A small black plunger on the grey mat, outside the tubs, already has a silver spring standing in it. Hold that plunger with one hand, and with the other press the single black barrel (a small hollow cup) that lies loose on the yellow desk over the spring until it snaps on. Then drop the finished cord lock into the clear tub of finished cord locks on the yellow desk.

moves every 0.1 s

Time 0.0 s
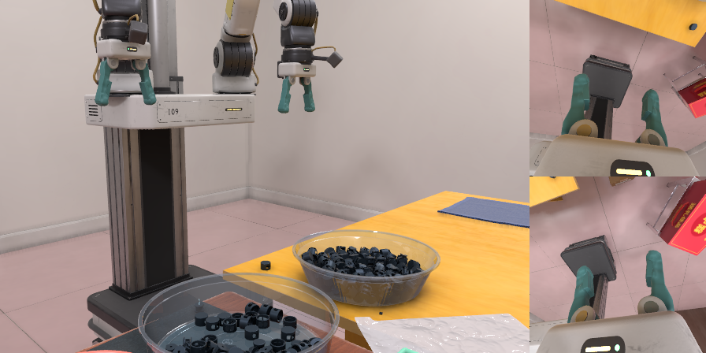C510 R437502446500600500431500428072e419410512 L512507504500600500431500428072e485416567

R500499501500500500460 L500499501500500500460
R505506496499501499460 L501502498496501498460
R512517488497503497460 L503506494489503496460
R519528479494505496466 L504509490484505494500
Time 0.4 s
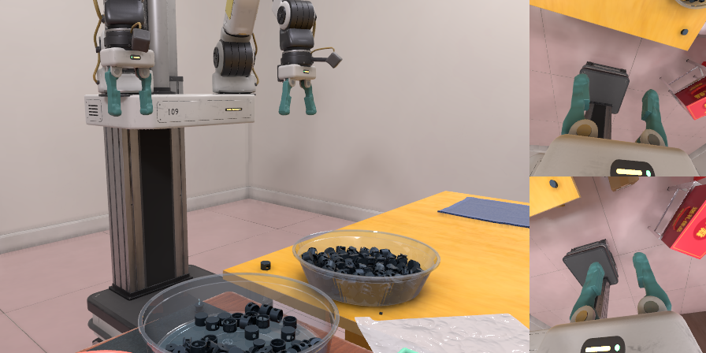C510 R440507442502600497429500430032e420412509 L512509502504599490429496430069e485416568

R524535474493507495500 L505510488483505492500
R527539471492508494500 L505511486483505492460
R528540470492508494500 L505513484483505492480
R527540470492507494500 L506514484483505491500
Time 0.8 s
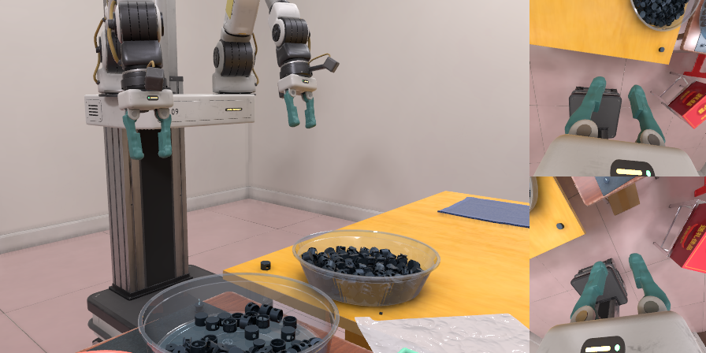C510 R451523430509599487422499438030e426422497 L515515495513593466423488437030e485415569

R527539470492507494500 L506514483483505491500
R527539471491508494500 L506515483483504491500
R527540470491508493500 L507516482483504491500
R524540472492506494500 L507516481483504490500
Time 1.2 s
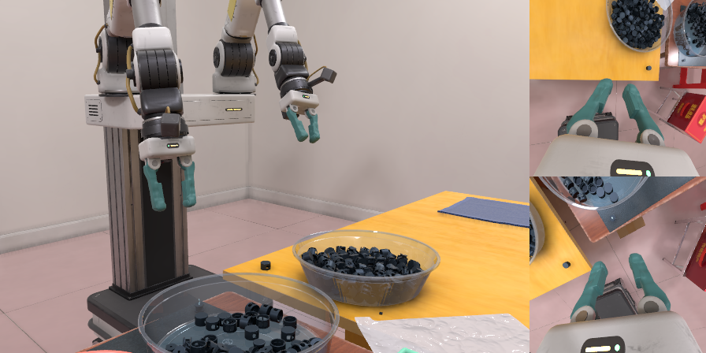C510 R462540417515596476416500446030e432437486 L518521487522581445418485445015e487419565

R521542474493505495500 L507517481483504490500
R516538479495504497500 L506517481483504490500
R511532484 L507517481483504489500
R506520491 L507516482484502489500
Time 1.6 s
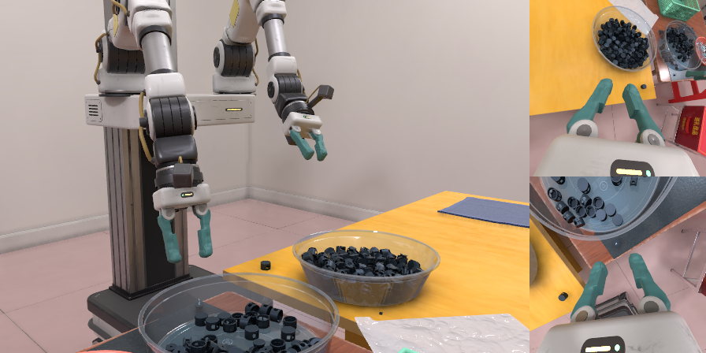C510 R468556409517594471413500450030e437455480 L520529479529562427413485454015e490428556

R502508497 L507516482484500489500
L506516483484499489500
L506515484484498488500
L507514485485496488500
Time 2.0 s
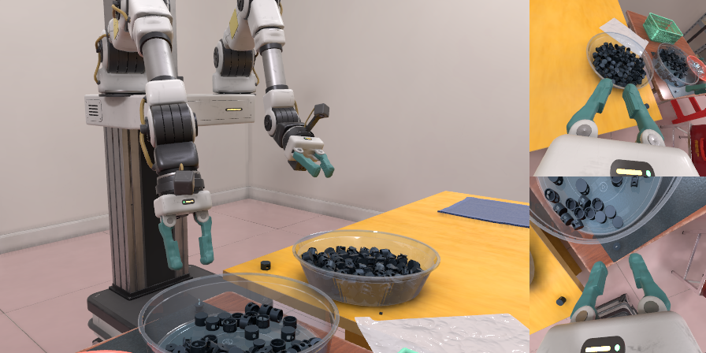C510 R468557408517594470413500450030e437457480 L523535471538539416411489455015e490442546

L506513485485496487500
L506512486485496487500
L505511488485496487500
L505510490485495486500
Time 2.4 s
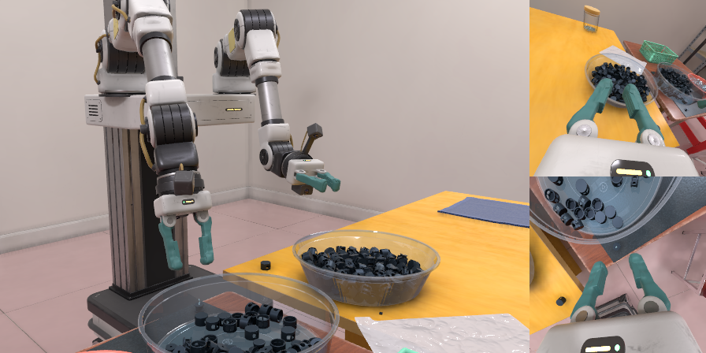C510 R468557408517594470413500450030e437457480 L526540465548513413413496451015e488459540

L504508492486495486500
L502505495490496490500
L500502499495498495500
hold
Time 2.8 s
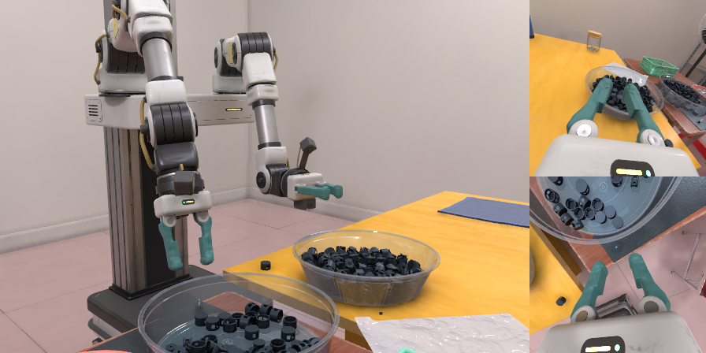C510 R468557408517594470413500450030e437457480 L526542463553496415415500447015e487473539

L500499501
hold
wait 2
R500497501 L500498502
hold
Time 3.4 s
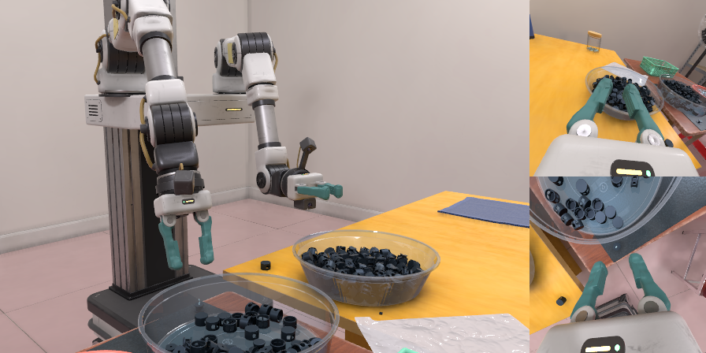C510 R469557408517594470413500450030e437457480 L527542463553496415415500447015e487473539

hold
hold
R502508498
R505518495
R507525493
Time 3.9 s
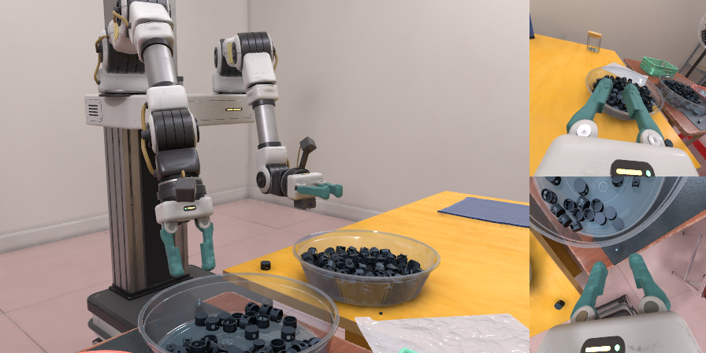C510 R469560407517594470413500450030e438462479 L527542463553496415415500447015e487472539

R507525492
R505521494
R503515496
R502508498
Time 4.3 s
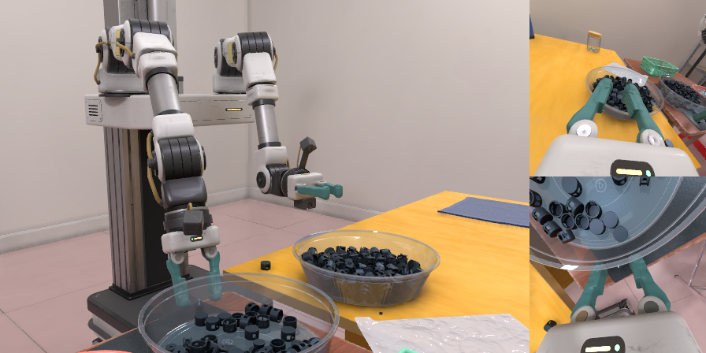C510 R472570404517594470413500450030e438475479 L527542463553497415415500447015e487472539

hold
hold
hold
R499499500
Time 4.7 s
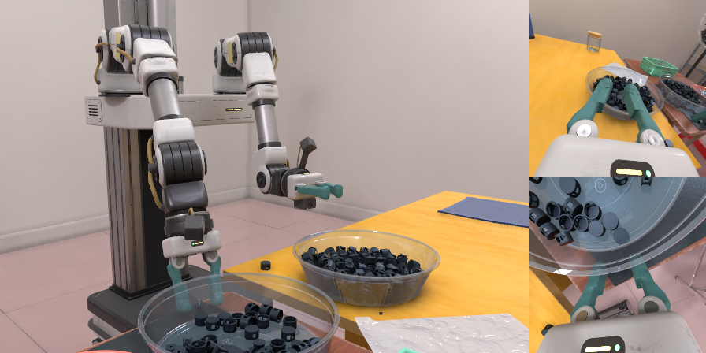C510 R472571403517594470413500450030e438477479 L527542463553496415415500447015e487472539

R499499500500500500470
hold
hold
hold
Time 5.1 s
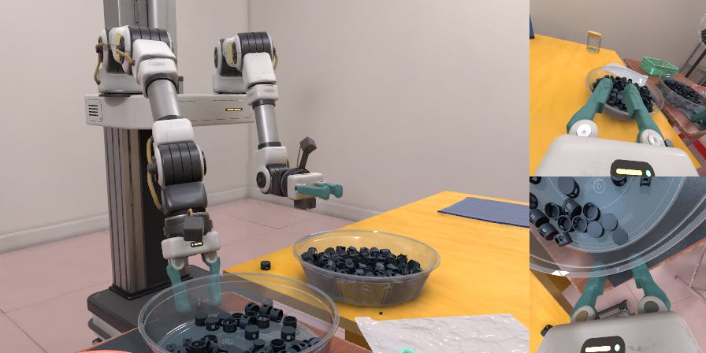C510 R472571403517594470413500450029e438477479 L527542463553496415415500447015e487472539

hold
hold
hold
hold
R499497502
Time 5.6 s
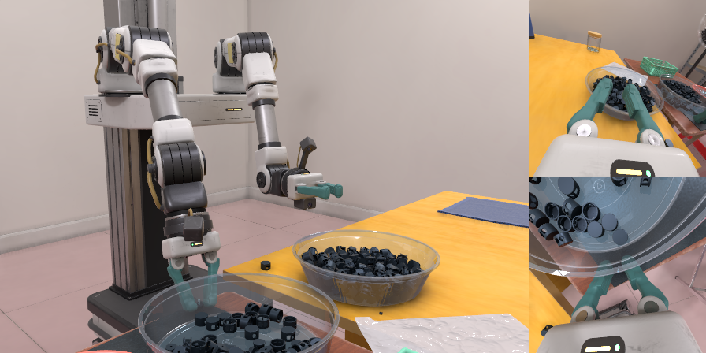C510 R472571403517594470413500450012e438477479 L527542463553496415415500447015e487472539

R497488506
R495476512
R494464519
R496458524
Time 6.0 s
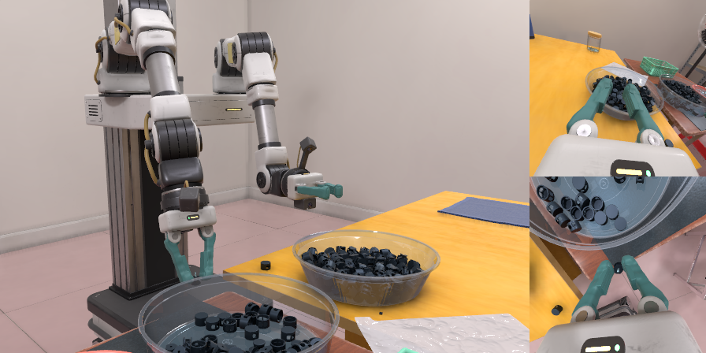C510 R470560409517594470413500450012e438463479 L527542463553496415415500447015e487473539

R507459530
R519463534501499500500
R529471536
R534476536
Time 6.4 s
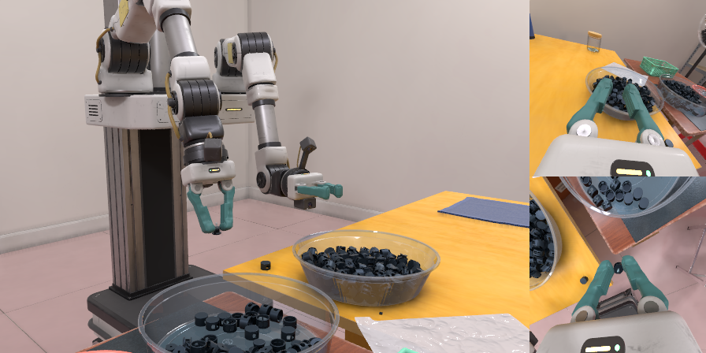C510 R479547422518594470414500449012e442445487 L527542463553496415415500447015e487473539

R536477536
R537478536500499500500
R537478536
R537478535
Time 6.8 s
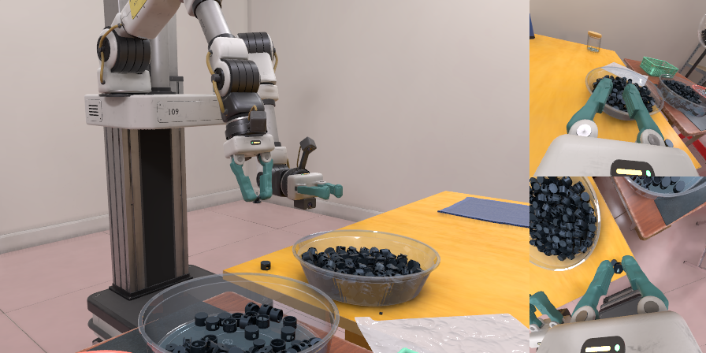C510 R494538437518594470414500449012e451437498 L527542463553496415415500447015e487473539

R538479536
R537482537500499501500
R538488537
R538494537500499500500
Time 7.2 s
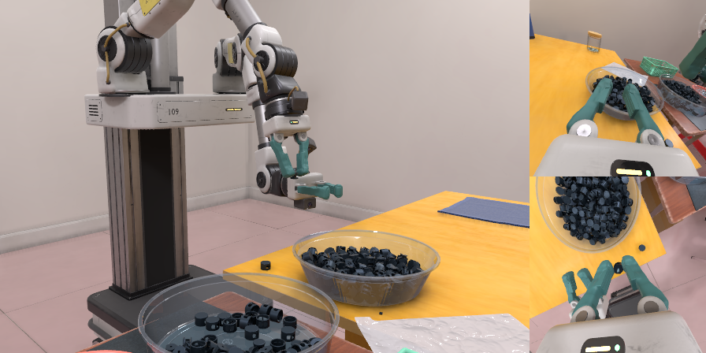C510 R510532452518594470415500448012e458434511 L527542463553496415415500447015e487473539

R537502536
R534507533
R528508528
R521506521
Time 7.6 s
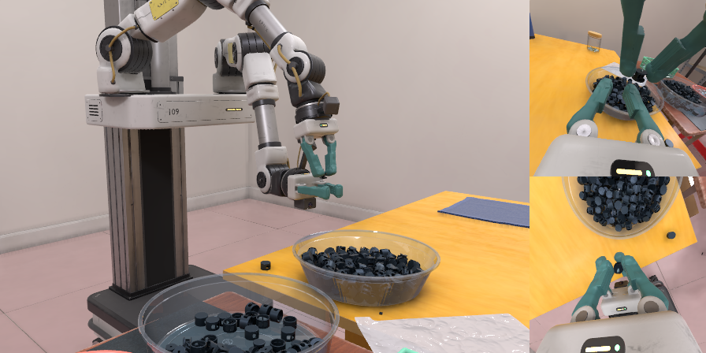C510 R523534464518594471415500447012e465438519 L527542463553496415415500447015e487473539

R511503512
hold
hold
hold
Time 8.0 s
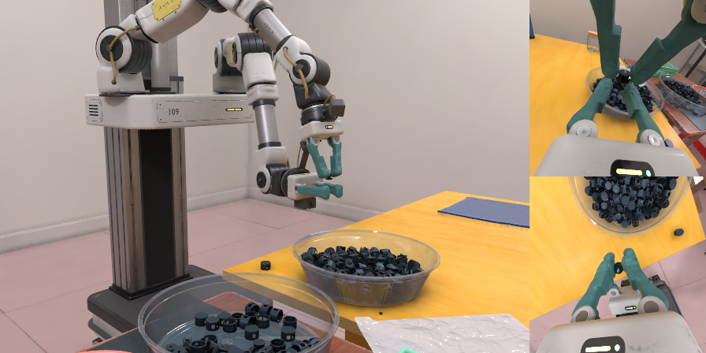C510 R525535466518594471415500447012e466439521 L527542463553496415415500447015e487473539

hold
R499499500
hold
R499499500
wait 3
R500505501
